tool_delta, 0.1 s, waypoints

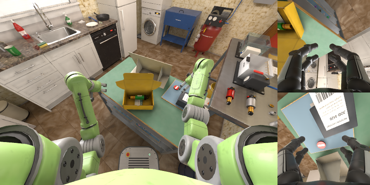R 396 603 483, 4 99 14, -85 11 -51, 99, tips 19 -58 147, 18 57 147, -18 57 146, -18 -56 146. L -272 521 407, 1 85 53, -100 0 1, 30, tips 18 23 146, 18 -23 147, -18 -23 146, -18 23 147. Base. Head 0 54. Camera 1556, 0 81 58, 100 0 0

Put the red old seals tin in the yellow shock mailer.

R476490507501497518489t500504500i500491500m500490500r500508500 L500500499500501500499t500499500i500500500m500500500r500500500 B500500500
